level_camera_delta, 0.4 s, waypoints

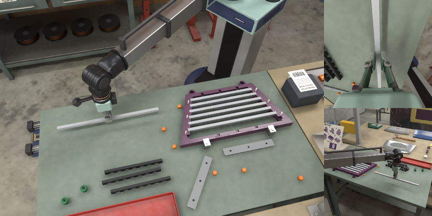R -216 892 577, 0 100 0, -22 0 98, 11. Base. Camera 965, -1 82 57, 100 1 0

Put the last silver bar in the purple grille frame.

R639475494500500500489 B500500500
